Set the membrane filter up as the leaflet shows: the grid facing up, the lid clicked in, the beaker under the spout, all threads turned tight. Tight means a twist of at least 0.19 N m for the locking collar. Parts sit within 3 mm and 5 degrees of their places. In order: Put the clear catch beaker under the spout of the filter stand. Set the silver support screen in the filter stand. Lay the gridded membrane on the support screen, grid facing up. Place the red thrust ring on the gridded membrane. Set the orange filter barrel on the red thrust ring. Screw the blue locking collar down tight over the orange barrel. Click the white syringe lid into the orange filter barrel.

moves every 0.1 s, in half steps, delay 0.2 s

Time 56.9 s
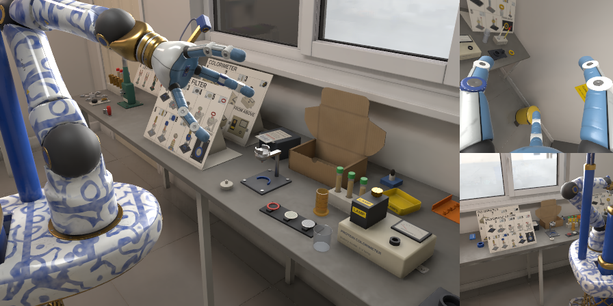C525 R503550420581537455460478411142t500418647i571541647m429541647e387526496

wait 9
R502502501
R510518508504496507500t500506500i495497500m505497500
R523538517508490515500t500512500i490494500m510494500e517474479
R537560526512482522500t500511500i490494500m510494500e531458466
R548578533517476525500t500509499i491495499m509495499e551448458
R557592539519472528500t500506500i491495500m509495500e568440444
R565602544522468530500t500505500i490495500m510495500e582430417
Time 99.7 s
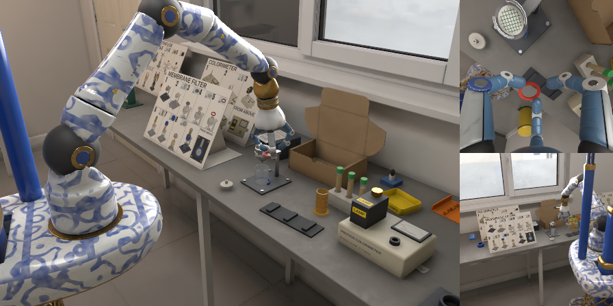C525 R532623532513599506585492448038t500473633i523513632m476515633e465524486

R483500562498482500500
R486522545500488502500
R494532526500494502500
R498524509
R499510502
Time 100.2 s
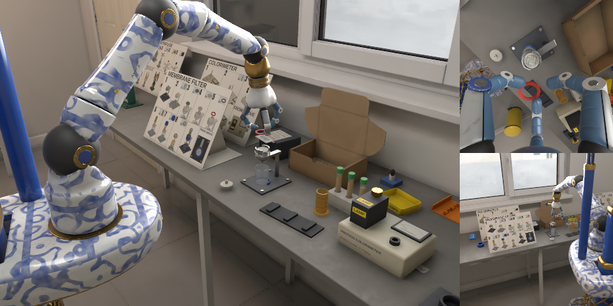C525 R527621548511599508592493461038t500473633i523513632m476515633e465529492

hold
hold
R506516515
R509536529502498500500
R510548532
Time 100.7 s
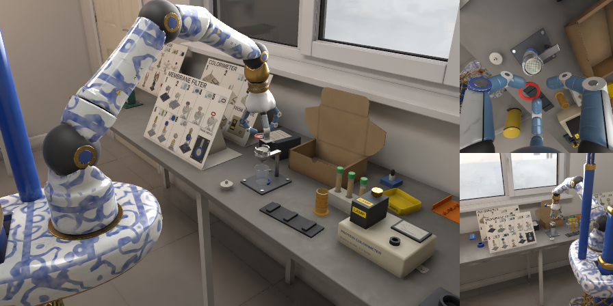C525 R527623549511599508592493461038t500473633i523513632m476515633e466531494

R507548527
R504540516
R501528506
R500518500
R500512500
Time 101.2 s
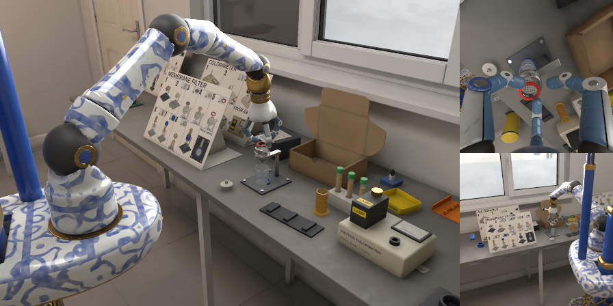C525 R529635555511599508592493462038t500473633i523513632m476515633e469539499

hold
R500502498
hold
hold
Rm501498499
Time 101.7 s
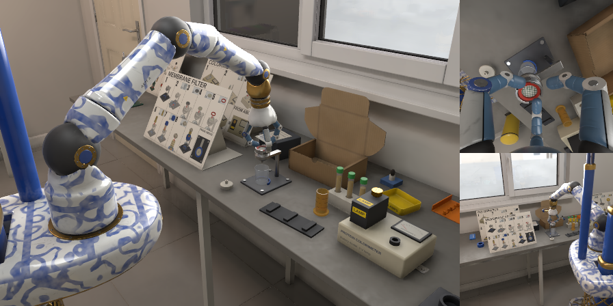C525 R529637555511599509592493462038t500473633i523513632m476515633e470539499

Rt500501500m500499500
Rt500499500m499500500
Rt500498500i501501500m499501500
Rt500497500i502501500m498501500
Rt500496500i504502500m497502500
Ri504502501m498501500
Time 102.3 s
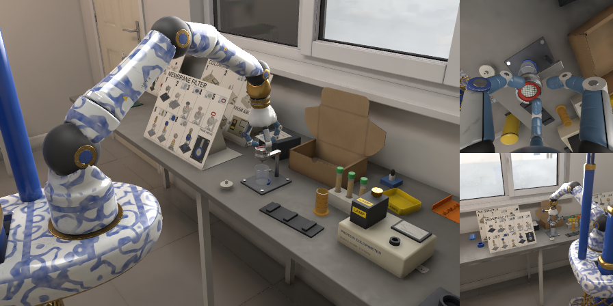C525 R529637555511599509592493462041t500471633i523513632m475516633e470539499

hold
hold
Ri501501500m500499499
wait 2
R500482500t500497505i505503507m494503507
R502464500t500493509i507504510m492504510
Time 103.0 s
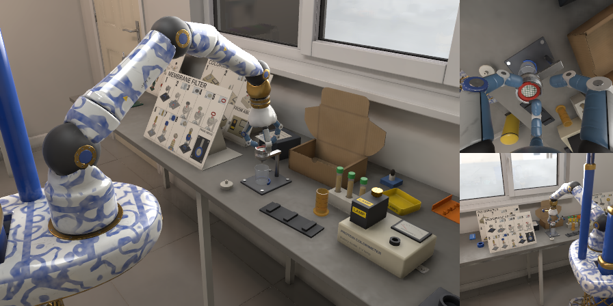C525 R529637555511599509592493462047t500468633i527516632m473516632e470539499

R501450498501502498500t500493508
R504450493503504497500
R514454480507512496500t500497502
R524460465515522494500t500499501
R538472445524532490500t500500499
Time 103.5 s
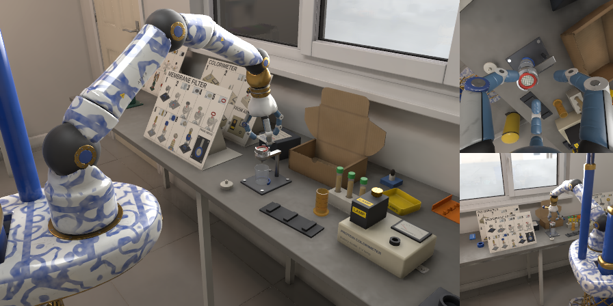C525 R531626553513598511590492458064t500460643i535520642m465520642e467533495

R551484425533542485500
R562496410538550486500
R568506400538554488500
R566516401530550495500
R559524407520546499500
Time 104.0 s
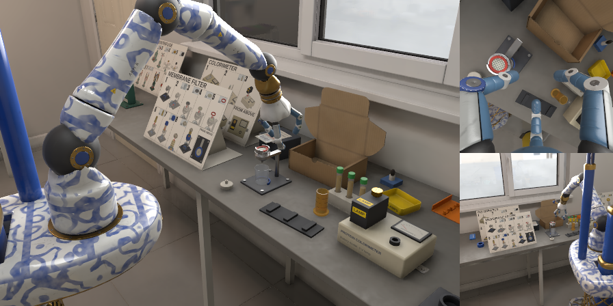C525 R545622534531590530567501426064t500460642i535520642m465520642e467522479

R556536410518546506500
R554546410519548510500
R545552418517542512500
R534554438515534511500
R521550462510522506500
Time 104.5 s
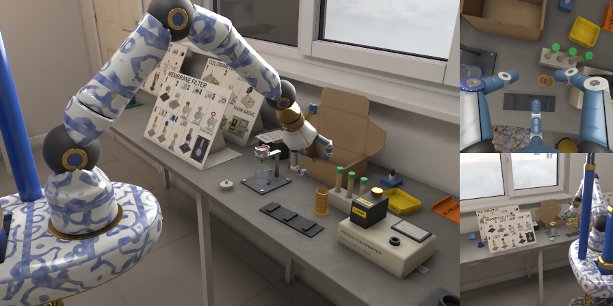C525 R560632511539587531530519407064t500460642i535520642m465520642e477526468

R512544481505512503500
R504528493
hold
hold
hold
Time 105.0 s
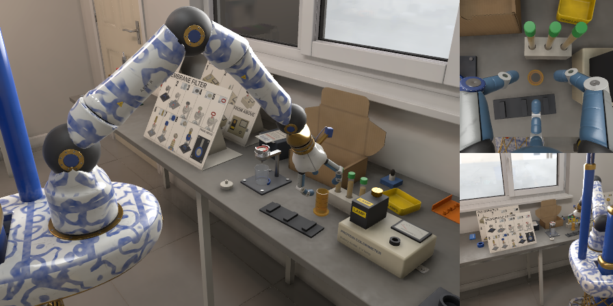C525 R563641506540587530519525405064t500460642i535520642m465520642e483531465

R498518500
R497538503
R499550502
R500548502
R500542500
R498534500
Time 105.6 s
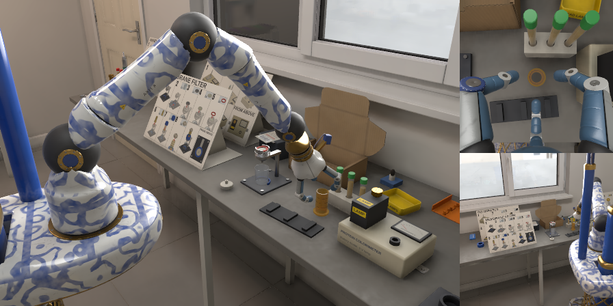C525 R563649506540587530519525405064t500460642i535520642m465520642e488536464

R498520500
R500506500
hold
hold
Rt500500505i495497503
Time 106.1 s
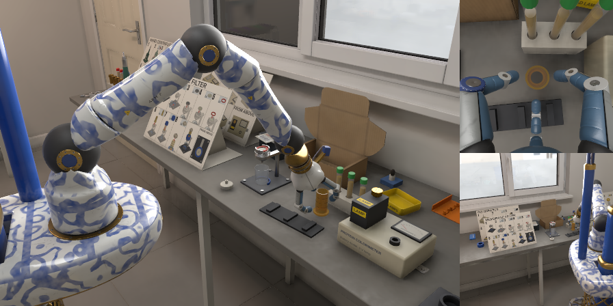C525 R563655506540587530519525405064t500460642i535520642m465520642e490539464

Rt500505505
Ri495497502
Rt500511501i495497502
Rt500510500i494497502
Ri494497501
hold
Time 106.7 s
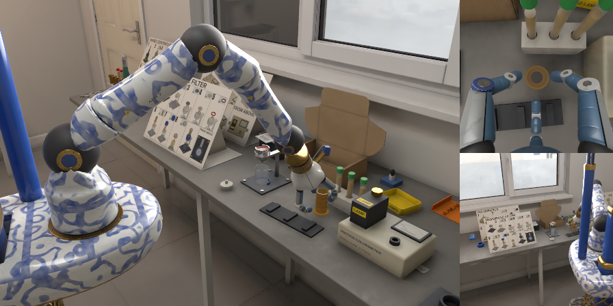C525 R563655506540587530519525405054t500469647i528516646m465520642e490539464

Ri496498500
Ri495496499
Rt500502500i494495499
Rt500503499i494494498
Rt500505499
